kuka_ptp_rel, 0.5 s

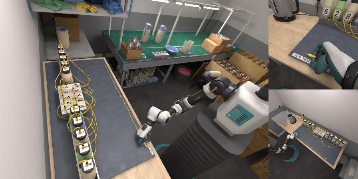R joints 0 19 111 36 -67 21, 462 -223 7, 5 48 -87, 100 -7 2, 0, tips 20 38 103, 20 59 105, 7 45 63, -10 42 56, -22 41 51. Torso joints 427. Base. Camera 897 -50 870, -53 -50 -68, -80 57 21

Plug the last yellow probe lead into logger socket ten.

PTP_REL {A1 1.71, A2 1.54, A3 4.55, A4 -0.13, A5 -4.92, A6 3.43}
SET_thumb({thumb_x -0.4, thumb_y -3.1, thumb_z 1.6})
SET_index({index_x -0.5, index_y 1.7, index_z 2.2})
SET_little({little_x -0.3, little_y 1.0, little_z -1.0})
